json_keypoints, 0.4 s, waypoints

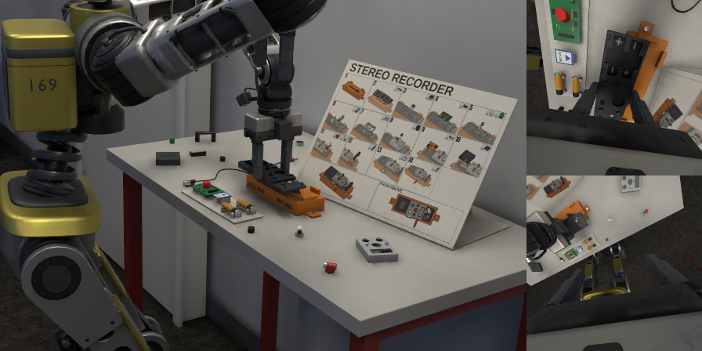R 308 -148 326, 0 0 -100, 0 -100 0, 110. L 385 35 69, 1 0 -100, 97 24 1, 55. Base. Camera -181 -1461 615, 32 89 -33, 94 -33 4
{"right": {"points": [308.2, -147.6, 446.5, 308.2, -82.5, 326.5, 308.2, -212.5, 326.4]}, "left": {"points": [384.5, 34.5, 189.2, 421.8, 43.8, 69.5, 348.6, 25.6, 69.0]}, "base": [0.0, 0.0, 0.000]}

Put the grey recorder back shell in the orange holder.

{"left": {"points": [404.9, 40.3, 188.2, 437.6, 48.5, 68.4, 373.5, 32.6, 68.0]}, "base": [-0.1, 0.0, 0.000]}
